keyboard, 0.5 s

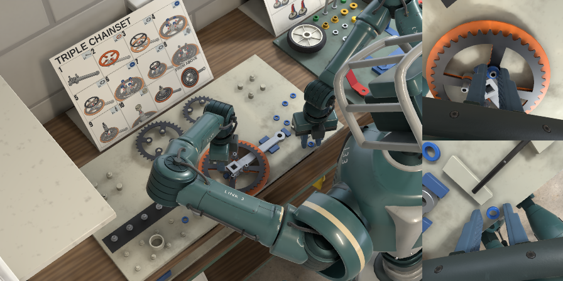R 225 1321 937, 0 100 2, 99 0 17, 30. L -25 1297 858, 0 100 -1, 9 1 100, 17. Base. Camera 1347, -3 81 58, 100 4 0

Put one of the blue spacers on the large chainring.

L> f6 x17
